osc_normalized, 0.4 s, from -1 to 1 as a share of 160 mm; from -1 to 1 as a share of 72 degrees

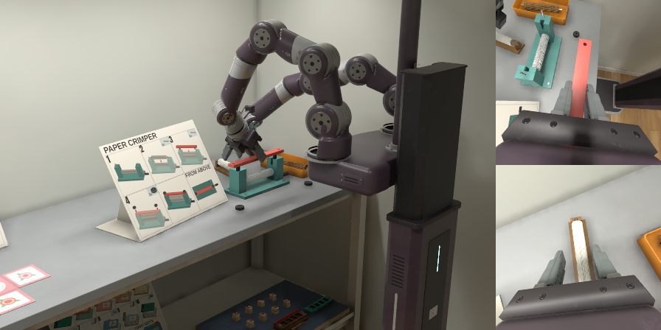R 688 -49 81, 61 -15 -78, -22 -97 1, 52. L 379 135 180, -1 -66 -75, -100 1 0, 25. Base. Camera -997 1594 777, 67 -68 -30, -72 -70 0

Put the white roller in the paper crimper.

[0.039, -0.011, -0.028, 0.000, 0.000, 0.000, -0.11, 0.000, 0.000, 0.000, 0.000, 0.000, 0.000, 1.00, 0.000, 0.000, 0.000]
